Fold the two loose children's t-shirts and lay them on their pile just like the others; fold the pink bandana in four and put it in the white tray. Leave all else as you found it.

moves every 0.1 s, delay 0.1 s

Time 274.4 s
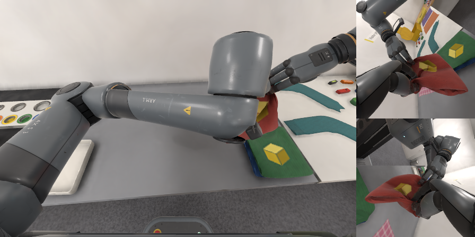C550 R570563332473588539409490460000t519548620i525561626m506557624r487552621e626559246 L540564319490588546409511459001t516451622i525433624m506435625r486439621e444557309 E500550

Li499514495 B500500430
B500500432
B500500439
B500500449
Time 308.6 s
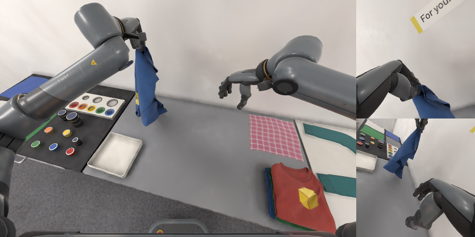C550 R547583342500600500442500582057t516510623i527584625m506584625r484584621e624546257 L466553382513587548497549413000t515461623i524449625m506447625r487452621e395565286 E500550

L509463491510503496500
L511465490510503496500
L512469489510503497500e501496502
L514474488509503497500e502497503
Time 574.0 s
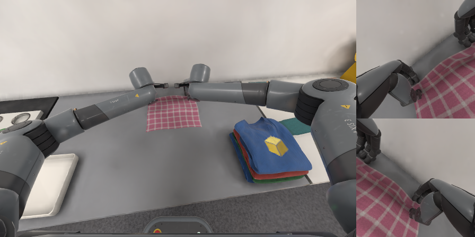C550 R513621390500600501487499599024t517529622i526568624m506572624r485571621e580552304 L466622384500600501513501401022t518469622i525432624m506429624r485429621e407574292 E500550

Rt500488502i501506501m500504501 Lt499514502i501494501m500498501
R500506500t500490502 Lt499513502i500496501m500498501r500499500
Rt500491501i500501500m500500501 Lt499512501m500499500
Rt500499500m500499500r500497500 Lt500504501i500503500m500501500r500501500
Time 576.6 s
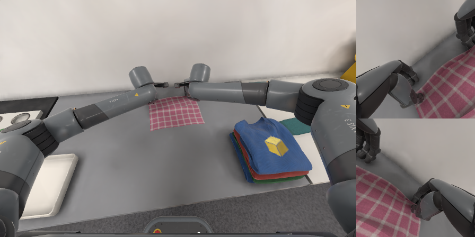C550 R513621390500600501487499599000t517542621i525558623m506559623r487556621e580552304 L466621384500600500513500401029t517476623i526430624m506430624r486432621e407574292 E500550

L500495496i500498500m500499500
Rt504527486i499483493m500490496r500499500 L500498494
L501499492
L502500492
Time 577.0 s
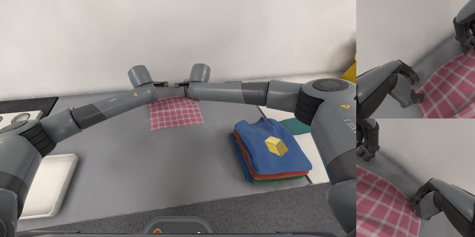C550 R513621390500600501487499599000t517543621i525558623m506560624r487556621e580552304 L466619382500600501513501401034t517479624i526428625m506428625r485428621e406573291 E500550

Rr500499500 L501501494
L500503497500500501500
L500504498
L501504499
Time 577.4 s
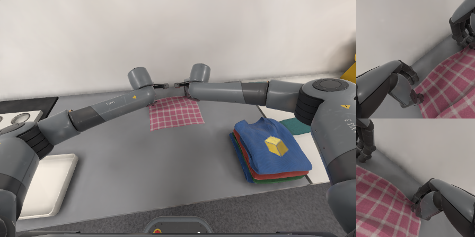C550 R513621390500600501487499599000t517543621i525558623m506559624r487555621e580552304 L467620380500600501513501401034t517479624i526428624m506428625r485428621e405574290 E500550

hold
hold
hold
L500501500
L500504501
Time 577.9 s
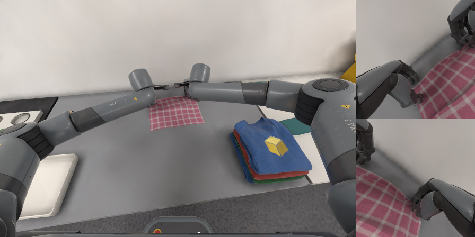C550 R513621390500600501487499599000t517543621i525558623m506559624r487555621e580552304 L467621379499600501513501401035t517479624i526428624m506428625r485428621e405574290 E500550

L500507501
L499507501
L499507501t500499500
hold
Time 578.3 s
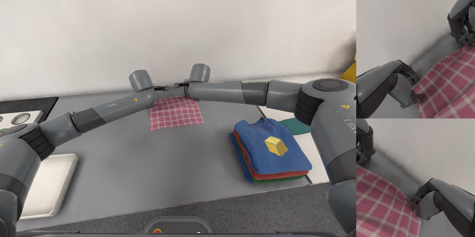C550 R513621390500600501487499599000t517543621i525558623m506559624r487555621e580552304 L467622380500600501513501401035t517480624i526428624m506428625r485428621e405575290 E500550

hold
L499506500t500498500r500501500
Lr500505500
L499506502t501489498i500505499m500503499
Lt502480495i499510498m500506498r500504500
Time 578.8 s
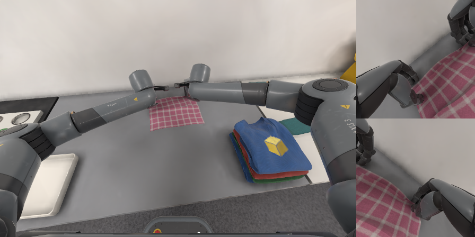C550 R513621390500600501487499599000t517543621i525558623m506559624r487555621e580552304 L467622380500600501513501401035t517479624i526428624m506428624r485430621e405575291 E500550

L499506503t503469490i499516496m500509498
Rt504528485 L499505503t503472490i499515496m500508498r500502500
L500504502t502479491i499513496m500508498r500504500
L500504502i499511497m500507499r500505500
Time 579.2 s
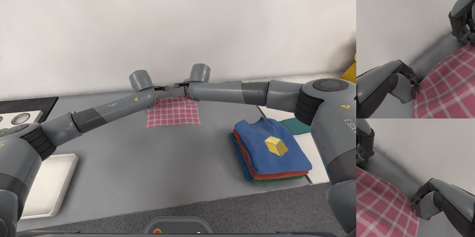C550 R513621390500600501487499599000t517543621i525558623m506559624r487555621e580552304 L467623381500600501513501401000t518453617i525440622m506437622r486433621e406575291 E500550

L500504502t502487494i499512496m500506499r500505500
L499505502t502486494i499513496m500505499r500505500
L499505503t503485493i499514495m500505499r500504500
L499506503t503485493m500505499r500503500
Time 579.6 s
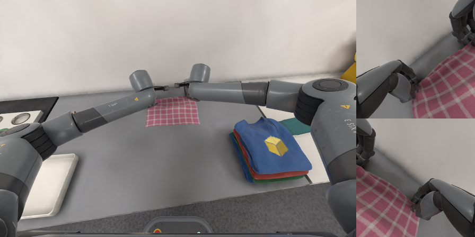C550 R513621390500600501487499599000t517543621i525558623m506559624r487555621e580552304 L467623381500600502513502401000t517452617i525441622m506442622r486440621e406575291 E500550

Lt503484493i499515495m500506499r500503500
L499506501t504484492m500506498
L499506501t504483492i499516495m500507498r500502500
Lt504482491i499516494r500502500
Lm500507497
Lt504480490i499517493m500508497r500502500
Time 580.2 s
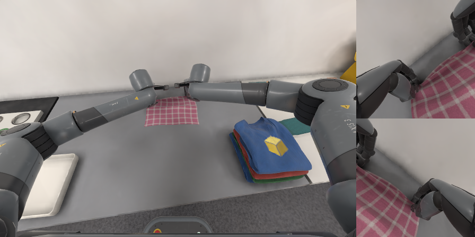C550 R513621390500600501487499599000t517543621i525558624m506559624r487555621e580552304 L467622382500600502513502401000t517452618i524443623m506443623r487444621e406575291 E500550

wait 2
Lt504480489m500509496r500501500
Li499518492r500501500
R500501501 L499506501t504479489
R500499501 L499504501
R500496500501500500500 L499500500500500500500
R500492500 L499496500r500501500
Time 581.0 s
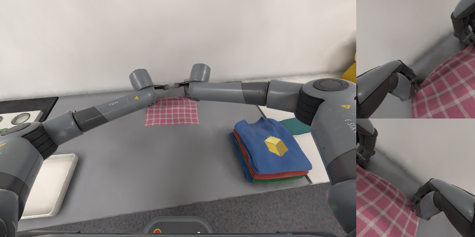C550 R513620390500600501487499599000t517543621i525558624m506559624r487555621e580552304 L467622382500600501513501401000t517452619i524442624m506443624r487446621e406575291 E500550

R500489498501500500500 L499491500501500501500
R500486497502500500500 L500487500502500501500
R501487495503500500500 L500487499503500500500
R501488495504500501500 L500488499503500500500
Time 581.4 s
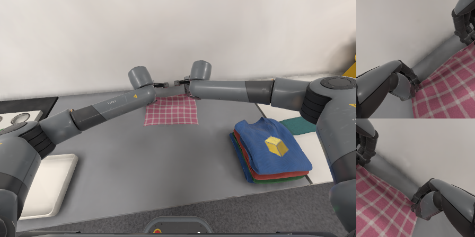C550 R513615389500600504487496599000t517543621i525558624m506559624r487555621e582550303 L466618382499600504513504401000t517451619i525442624m506443624r487447621e406574291 E500550

R501488493505500501500 L499489497504500501500i498519492
R501488490505500501500 L500488495506500501500
R502489489506500501500 L500489492507500501500
R502491488507500501500 L500490491507500501500
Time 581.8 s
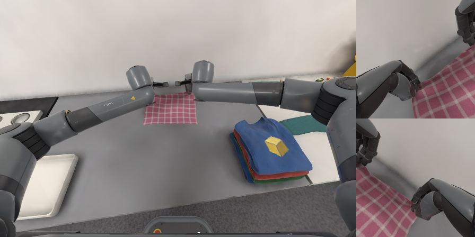C550 R513610386499599512487488598000t517543621i525558624m506560624r487555621e587549301 L466613381498599511513511401000t517452619i524442624m506443624r487447621e403573289 E500550

R502494487507500501500 L500493490507500501500
R502498487506500501500m500489496e511501493 L501497490506500501500i498519492m500510496
R502500486506500501500e511500493 L501500489506500501500
R502500485506499501500r500499500e512502492 L501501488506500501500t505478488r500501500
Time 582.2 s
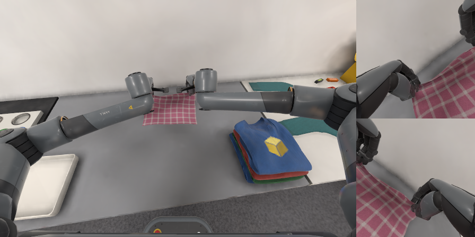C550 R514608380497598522488478597000t517543621i525558624m506559624r487555621e593550297 L466611377497598521513521403000t517452619i524443624m506444624r487447621e400575286 E500550

R502501485505499500500i499482493e511506492 L501501488505500501500i498519491e493503493
R502500485505500501500e510506492 L501499488505500500500e493500492
R501500484506500501500 L501500488506500501500e494502492
R502501485506500501500m500489495 L501501487506500501500i498520491
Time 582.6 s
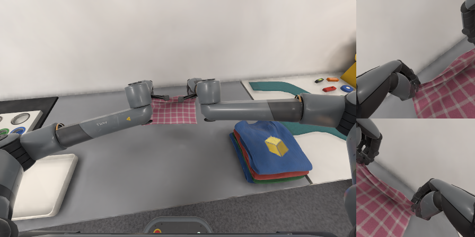C550 R515608374496595530487469594000t517542621i525558624m506559625r487554621e598551294 L467610372496595530512530405000t516452619i524443624m506444624r487448621e397576282 E500550

R502501486505500501500t504529485i498482492 L501501488505500501500
R501502486504500501500 L500501489505500501500
R502503487504500500500 L500503490505500500500m500510495
R501505488504500500500i498481492r500499500 L500506490504500500500
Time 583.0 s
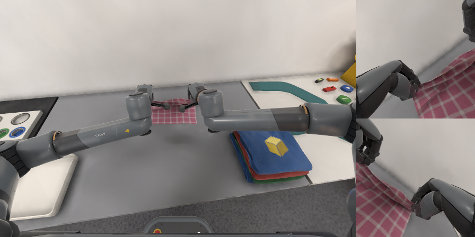C550 R516608368495593538488462592000t517543622i525558624m506559625r487554621e601554290 L467611367495593537512538408000t516452619i524443624m506444624r487448621e395577279 E500550

R501508489504500500500 L501509490503500501500
R502510489504500501500 L501510491504500501500
R502511490503500501500 L501510492r500501500
R501510491503500500500m500488495 L500509493503500500500
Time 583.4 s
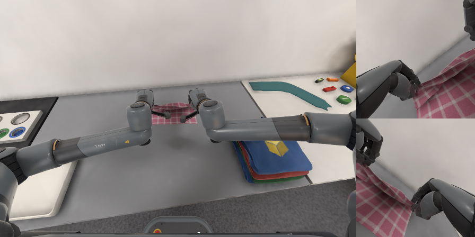C550 R516612363494590543488456589000t517543622i525559624m506559625r487553621e603558288 L467614363494590543511543410000t516452619i524443624m506444624r487448621e394580276 E500550

R500507493502500500500 L500508494
R500506496501500500500e501501499 L499507496502500500500
R500503498501500500500t504529484
R500501499 L500501499
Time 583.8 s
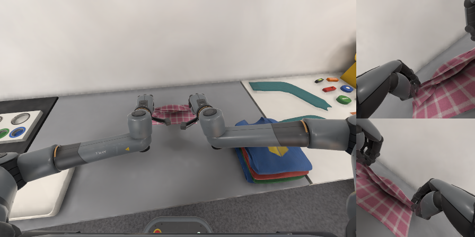C550 R516615361494589546488454588000t517543622i525559624m506559625r487553621e604560287 L467617361494589546511546412000t516452619i524443624m506444624r487449621e393582274 E500550

hold
L500500500
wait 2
R500497501499500500500 L500497500499500500500
R500493502497500500500 L500493500497500500500
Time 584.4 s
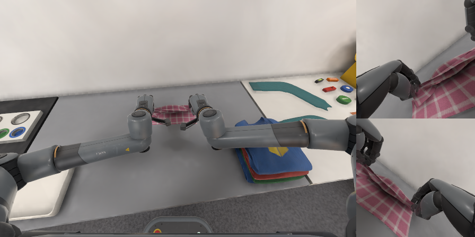C550 R516615361494589546488454588000t517543622i525559624m506559625r487553621e604561287 L468617361494589545511546412000t516452619i524443624m506444624r487449621e393582273 E500550

R500489503495500500500 L500487500495500500500e499491506
R501485503494500499500 L500483499494499500500e498489508
R501480504492500499500 L501479499493499499500e499488509
R501477503490500499500 L500476498491500499500
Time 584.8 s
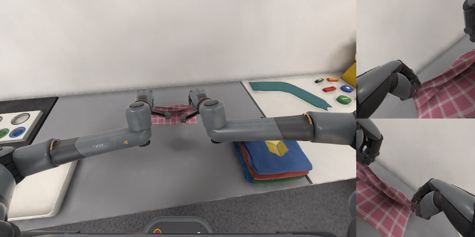C550 R516609362495592539488461591000t517543622i525558624m506559625r487553621e604556288 L468612360494592538512539409000t516452619i524443624m506444624r487449621e393579276 E500550

R500475501490500499500 L500473496490500499500
R501475500490500498500e499474504 L502474494490500499500
R501475497490500498500 L502475493490500499500t505478488
R501475495491500499500 L502475491490500499500
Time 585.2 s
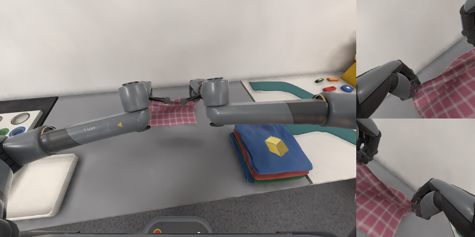C550 R517599362496597524487475596000t517543622i525558624m506559625r487553621e604546289 L468600358496597524513525404000t516451619i524443624m506444624r487449621e393573280 E500550

R501475494491500499500 L502475489490500499500
R501476493490500498500 L502476489490500499500e502487508
R501476493490500498500 L502476489491500498500e503486508
R501476493491501498500 L501475490491500499500
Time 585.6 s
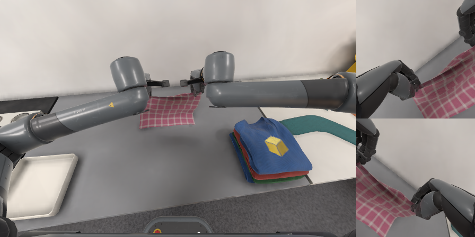C550 R517588358498599510486490599000t517543622i525558624m506559625r487553621e603538289 L469590353498600510513510401000t516451619i524443625m506443624r487449621e394569283 E500550

R501476492491501499500 L501476490491500499500
R502476492491500499500 L502476491491500499500
R502478493492500499500 L502479492492500499500
R501482494493500499500 L501482493494500499500e503486507
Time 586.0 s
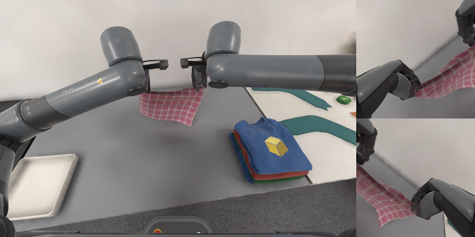C550 R518579355500600499487501599000t517542622i524558624m506559625r487553621e602531289 L470581349500600498513498401000t516451619i524443625m506443624r487449621e396564287 E500550

R500486495495500499500 L500486495495500500500e498482504
R500490496496500499500 L500490496496500500500m500511495e499485503
R500494498 L500495498e499492501
R500498499i498481492 L500498499
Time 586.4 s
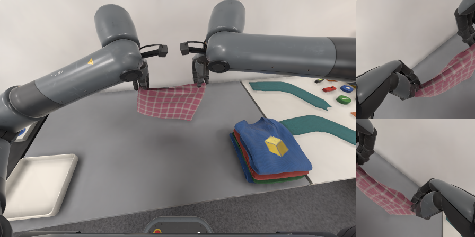C550 R518573352501599490487510599000t517542622i524558624m506559625r487553621e601527289 L470574346501599490513490401000t516451619i524443625m506443624r487449621e396558289 E500550

hold
hold
hold
B498500500
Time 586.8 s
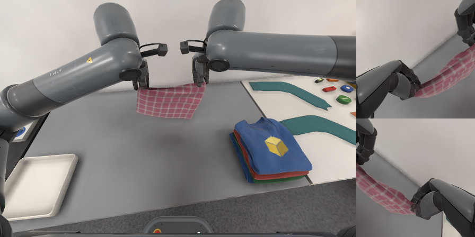C550 R518572352501599490487510599000t517542622i524558624m506559625r487553621e601527289 L470574346501599490513490401000t516451619i524443625m506443624r487449621e396557289 E500550

B487500500
B472500500
B462500495
B462501490
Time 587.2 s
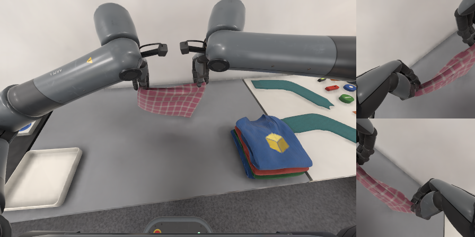C550 R518573352501599489487511599000t517542622i524558624m506559625r487553621e601527289 L470575345501599489513489401000t516451619i524443625m506443624r487449621e396557289 E500550

B472501491
B487501492
hold
hold
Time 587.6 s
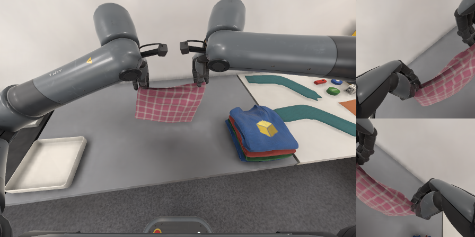C550 R518572352501600490487510599000t517542622i524558624m506559625r487553621e601527290 L470574346501600490513490401000t516451619i524443625m506443624r487449621e395557290 E500550

hold
hold
hold
hold
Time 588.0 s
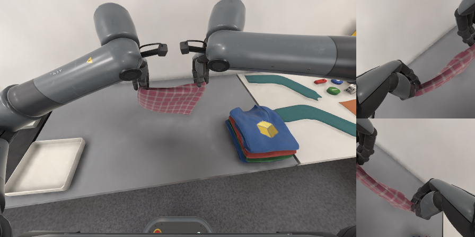C550 R518572352501599490487510599000t517542622i524558624m506559625r487553621e601527289 L470574346501599490513490401000t516451619i524443625m506443624r487449621e396557290 E500550

hold
hold
hold
B500500500
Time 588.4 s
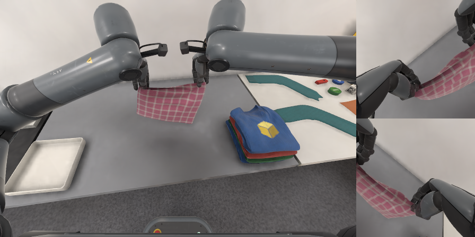C550 R518572352501599490487510599000t517542622i524558624m506559625r487553621e601527289 L470574346501599490513490401000t516451619i524443625m506443624r487449621e396557289 E500550

hold
hold
hold
hold
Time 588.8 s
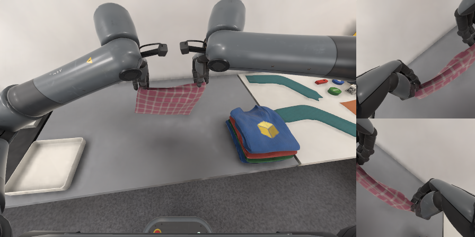C550 R518572352501599490487510599000t517542622i524558624m506559625r487553621e601527289 L470574346501599490513490401000t516451619i524443625m506443624r487449621e396557289 E500550

hold
hold
hold
hold
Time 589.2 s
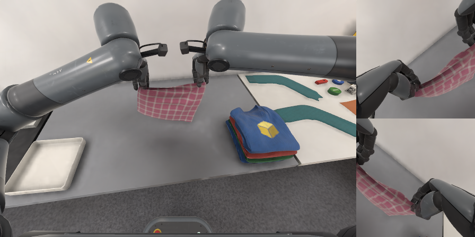C550 R518572352501599490487510599000t517542622i524558624m506559625r487553621e601527289 L470574346501599490513490401000t516451619i524443625m506443624r487449621e396557289 E500550

hold
hold
hold
hold
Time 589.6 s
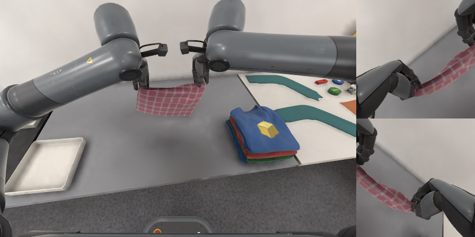C550 R518572352501599490487510599000t517542622i524558624m506559625r487553621e601527289 L470574346501599490513490401000t516451619i524443625m506443624r487449621e396557289 E500550

hold
hold
hold
hold
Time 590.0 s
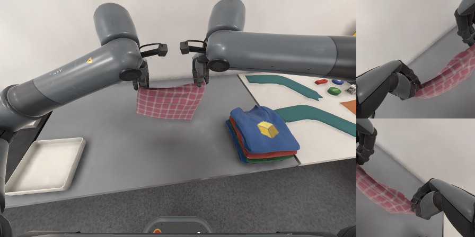C550 R518572352501599490487510599000t517542622i524558624m506559625r487553621e601527289 L470574346501599490513490401000t516451619i524443625m506443624r487449621e396557289 E500550

hold
hold
hold
hold
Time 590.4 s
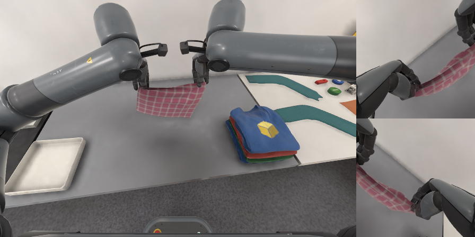C550 R518572352501599490487510599000t517542622i524558624m506559625r487553621e601527289 L470574346501599490513490401000t516451619i524443625m506443624r487449621e396557289 E500550

hold
hold
hold
hold
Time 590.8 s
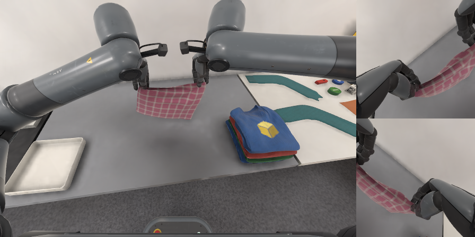C550 R518572352501599490487510599000t517542622i524558624m506559625r487553621e601527289 L470574346501599490513490401000t516451619i524443625m506443624r487449621e396557289 E500550

hold
hold
hold
hold
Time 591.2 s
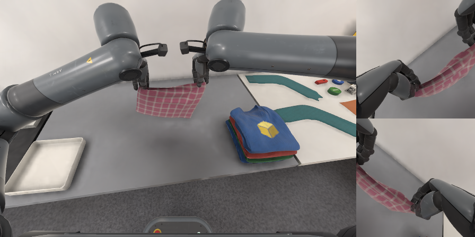C550 R518572352501599490487510599000t517542622i524558624m506559625r487553621e601527289 L470574346501599490513490401000t516451619i524443625m506443624r487449621e396557289 E500550

hold
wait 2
R500502500 L500503500
R500504500 L500507500
R500507500499500500500 L500512500499500500500
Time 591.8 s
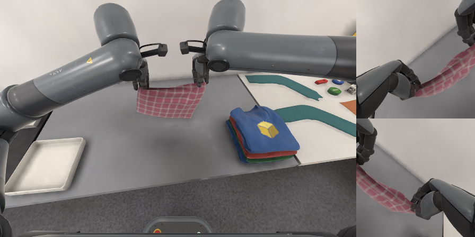C550 R518573352501599490487510599000t517542622i524558624m506559625r487553621e601527289 L470575346501599490513490401000t516451619i524443625m506443624r487449621e396558289 E500550

R500509501 L500515501
R500511502499500500500 L501518501499500500500
R500513502499500500500 L501520501499500499500
R500514503499500499500 L500519502499500499500
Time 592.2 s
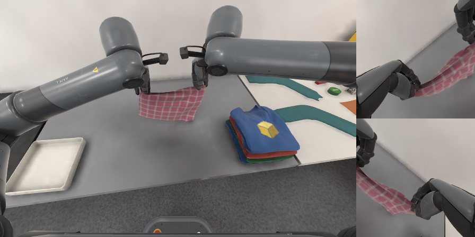C550 R518577352501599489487512598000t517542622i524558624m506559625r487553621e601528290 L470581346501599489513488402000t516450619i524443625m506443624r487449621e396560288 E500550

R500513504499500499500 L500518503499500500500
R500512506499500500500 L500516503499500500500
R500512507 L500514505
R499512510 L499512508
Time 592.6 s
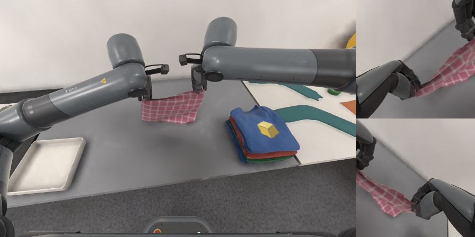C550 R518582354502599487487513598000t517542622i524558624m506559625r487553621e600531291 L471589347502599487513487402000t516450619i524443625m506443624r487449621e395564287 E500550

R499511513501500500500 L499510512501500500500
R498511517502500500500 L499509515502500500500
R498511519 L499509517
R498512519502500500500 L498510517501500501500
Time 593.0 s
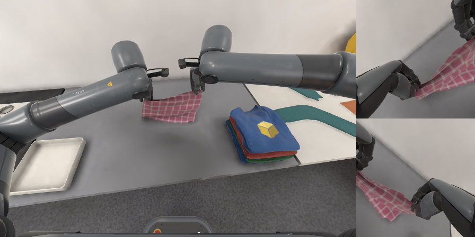C550 R517587360502599488487512598000t517542622i524558624m506559625r487553621e598534294 L470594352502599488513488402000t516450619i524443625m506443625r487449621e396565287 E500550

R498511518e491504507 L498509516502500501500
R498511516502500501500 L498509515503500500500
R498511515503500501500 L498510513503500500500
R498513514504500501500r500499500 L499511512503500500500
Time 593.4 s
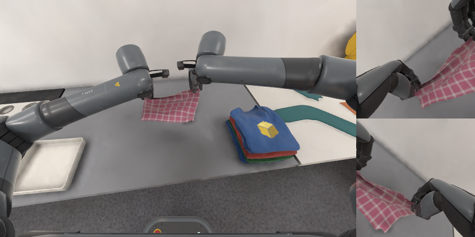C550 R516593368501599490487510599000t517542622i524558624m506559625r487553621e594537296 L469598359501600490513490401000t516450619i524443625m506443624r487449621e398567288 E500550

R498513515504500500500 L499511513503500500500
R499514514503500500500 L499511512503500501500
R499513514503500501500 L498511512503500501500
R498513514503500501500 L498511512504500500500
